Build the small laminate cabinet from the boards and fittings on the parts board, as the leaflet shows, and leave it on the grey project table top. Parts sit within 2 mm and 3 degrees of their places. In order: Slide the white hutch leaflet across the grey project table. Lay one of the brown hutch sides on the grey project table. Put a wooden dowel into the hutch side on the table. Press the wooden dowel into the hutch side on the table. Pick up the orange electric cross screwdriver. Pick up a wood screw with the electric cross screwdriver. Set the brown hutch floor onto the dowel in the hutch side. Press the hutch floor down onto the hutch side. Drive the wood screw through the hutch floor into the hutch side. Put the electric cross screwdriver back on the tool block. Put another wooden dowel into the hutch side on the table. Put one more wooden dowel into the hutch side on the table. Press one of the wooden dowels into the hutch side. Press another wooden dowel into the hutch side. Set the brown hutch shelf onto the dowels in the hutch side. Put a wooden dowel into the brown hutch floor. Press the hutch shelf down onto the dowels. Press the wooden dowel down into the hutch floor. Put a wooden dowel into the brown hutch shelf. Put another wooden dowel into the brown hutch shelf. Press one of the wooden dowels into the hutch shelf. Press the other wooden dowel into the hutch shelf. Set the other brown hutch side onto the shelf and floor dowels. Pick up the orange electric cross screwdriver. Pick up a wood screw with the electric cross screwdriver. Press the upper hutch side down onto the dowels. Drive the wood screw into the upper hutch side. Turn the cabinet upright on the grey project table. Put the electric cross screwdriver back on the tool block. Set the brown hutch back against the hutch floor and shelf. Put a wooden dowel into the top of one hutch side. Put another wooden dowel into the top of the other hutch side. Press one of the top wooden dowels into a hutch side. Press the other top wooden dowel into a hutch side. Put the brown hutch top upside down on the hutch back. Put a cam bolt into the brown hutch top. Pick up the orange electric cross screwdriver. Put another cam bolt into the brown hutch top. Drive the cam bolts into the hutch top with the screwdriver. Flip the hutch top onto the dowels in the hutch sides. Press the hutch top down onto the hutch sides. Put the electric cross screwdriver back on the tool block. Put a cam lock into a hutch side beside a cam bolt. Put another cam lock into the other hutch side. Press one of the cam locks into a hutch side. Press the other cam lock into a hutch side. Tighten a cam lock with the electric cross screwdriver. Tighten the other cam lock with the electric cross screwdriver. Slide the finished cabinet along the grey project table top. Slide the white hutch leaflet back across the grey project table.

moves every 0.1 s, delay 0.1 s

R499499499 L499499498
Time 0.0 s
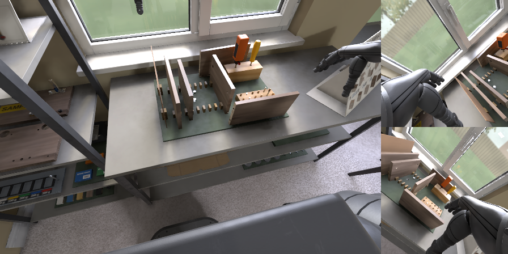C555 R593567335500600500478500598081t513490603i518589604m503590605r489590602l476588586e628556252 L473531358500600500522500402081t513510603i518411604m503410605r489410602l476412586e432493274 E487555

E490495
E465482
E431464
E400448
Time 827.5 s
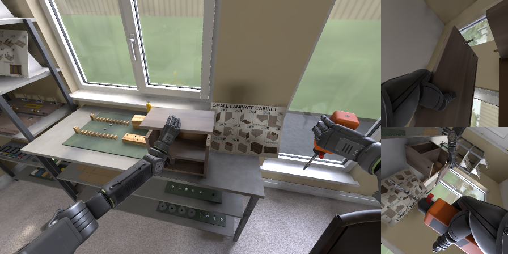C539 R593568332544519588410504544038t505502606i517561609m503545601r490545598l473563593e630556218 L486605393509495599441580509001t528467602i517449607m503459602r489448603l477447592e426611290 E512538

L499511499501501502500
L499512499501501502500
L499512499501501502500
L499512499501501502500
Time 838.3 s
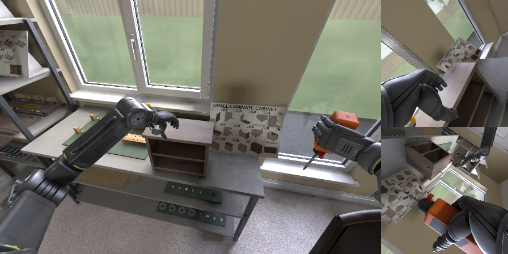C538 R593568332544519588410504544038t505502606i517561609m503545601r490545598l473563593e630557219 L482601372512598516440520422050t513492605i518430605m503430605r489429602l477428592e411590299 E512538

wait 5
L499500499
hold
hold
hold
hold
Lt511494501i500493499m500497501
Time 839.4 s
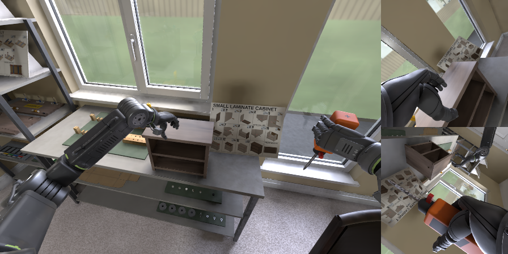C538 R593568332544519588410504544038t505503606i517561609m503545601r490545598l473563593e630557219 L482601372512598516441520422050t513492605i518430605m503430605r489429602l477428592e411590300 E512538

Lt534477496i501480496m500488501r500492500l499497499
Lt545457483i503462486m500467498r499478498l497492497
Lt532443468i504463482m501453486r497462489l493480490
Lt500441462i503474482m501462484r497462482l492475484
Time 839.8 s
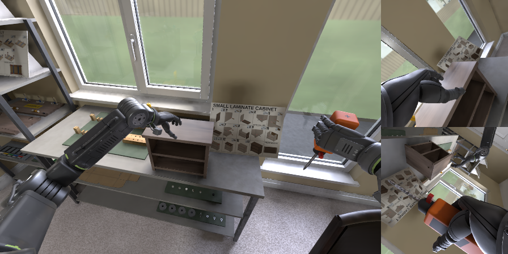C538 R593568332544519588410504544038t505503606i517561609m503545601r490545598l473563593e630557219 L482601372512598516441520422048t555462596i520399597m503405606r489413602l475422590e411590300 E512538

Lt487461473m501481488r497474484l493479483
Lt489484489i501494494r499489491
Lt498500501i498505505m500503502l499496495
Lt498511508i493529521m499529513r501518512l500504504
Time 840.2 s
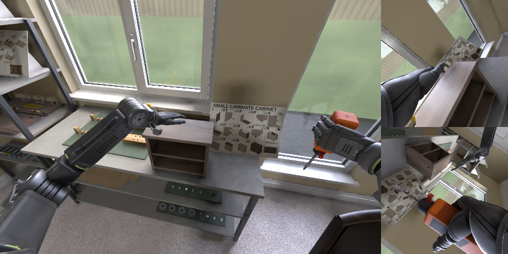C538 R593568332544519588410504544038t505503606i517561609m503545601r490545598l473563593e630557219 L482601372512598516441520422024t551415563i522381583m504377591r486380585l467398572e411590300 E512538

Lt490522511i492557524m500570503r503557513l503529516
Lt480532507i495566514m501576474r505580485l511560504
Lt472537495i499549502m502550459r505561461l513562476
Lt479527494m501517472r503526459l507537465
